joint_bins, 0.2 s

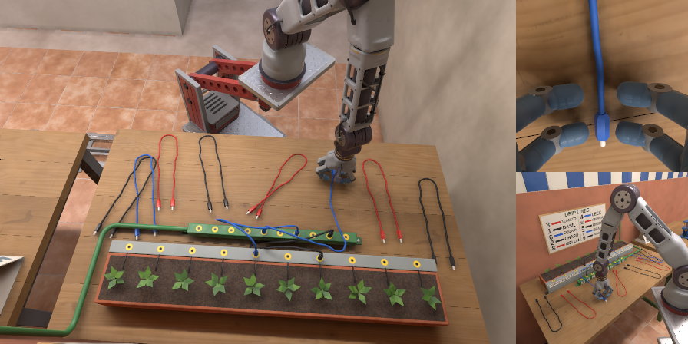R joints 23 39 127 3 15 125, 655 -161 9, -1 2 -100, -88 -48 0, 24, tips 18 -21 130, 18 19 131, -18 19 131, -18 -19 131. Torso joints 450. Base. Camera 810 -717 939, -33 36 -87, 72 69 1

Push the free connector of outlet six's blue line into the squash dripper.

128 132 127 129 125 127 40 128 131 128 128 128 128 128 128 128 128 128 128 128 128 128 128
